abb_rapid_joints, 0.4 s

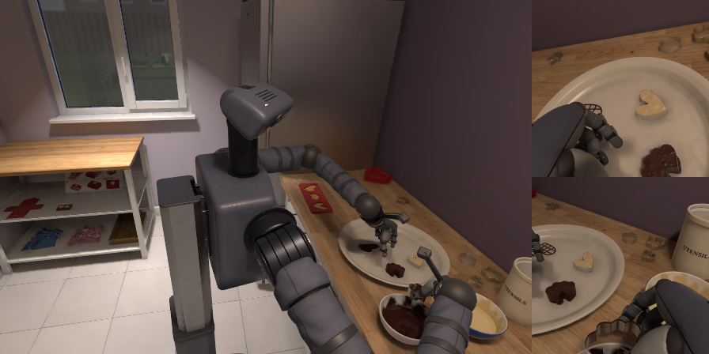R joints 19 63 -20 116 76 -55 34, 492 -238 104, -7 53 -85, 99 13 0, 24, tips 16 20 124, 15 74 125, 7 45 63, -10 42 56, -22 42 51. L joints 85 13 -98 98 46 -85 121, 556 -37 83, 9 -24 -97, -90 -44 2, 33, tips 15 -14 125, 15 -79 125, 6 -44 74, -10 -41 66, -22 -39 60. Torso joints 768. Base. Camera -139 -650 764, 32 83 -45, 94 -35 2
T_ROB_R: MoveAbsJ [18.5,63.4,-19.6,116.3,76.4,-55.0,34.4], vmax, fine, tool0;
T_ROB_R: g_MoveTo 24.2;
T_ROB_R: Set_thumb [16.0,20.3,124.2];
T_ROB_R: Set_index [15.4,74.1,125.3];
T_ROB_R: Set_middle [6.8,45.1,62.6];
T_ROB_R: Set_ring [-9.9,42.0,56.3];
T_ROB_R: Set_little [-21.9,41.7,50.6];
T_ROB_L: MoveAbsJ [85.1,13.1,-97.8,97.9,45.7,-85.2,121.0], vmax, fine, tool0;
T_ROB_L: g_MoveTo 32.5;
T_ROB_L: Set_thumb [15.1,-13.8,124.5];
T_ROB_L: Set_index [14.6,-78.8,125.0];
T_ROB_L: Set_middle [6.2,-43.8,74.2];
T_ROB_L: Set_ring [-9.7,-40.6,66.2];
T_ROB_L: Set_little [-21.6,-39.2,59.9];
Set_torso [768.4];
Set_base [0.0,0.0,0.0];

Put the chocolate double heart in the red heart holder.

T_ROB_R: g_MoveTo 9.3;
T_ROB_R: Set_thumb [20.5,62.3,107.1];
T_ROB_R: Set_index [21.8,29.5,105.8];
T_ROB_R: Set_middle [6.8,45.1,62.5];
T_ROB_R: Set_ring [-10.0,42.5,55.8];
T_ROB_R: Set_little [-21.6,41.7,50.5];
T_ROB_L: MoveAbsJ [82.7,7.9,-96.4,93.7,43.4,-94.3,133.7], vmax, fine, tool0;
T_ROB_L: g_MoveTo 32.9;
T_ROB_L: Set_thumb [15.0,-13.5,124.7];
T_ROB_L: Set_middle [6.2,-43.8,73.5];
T_ROB_L: Set_ring [-9.7,-40.8,66.3];
T_ROB_L: Set_little [-21.3,-38.4,59.9];
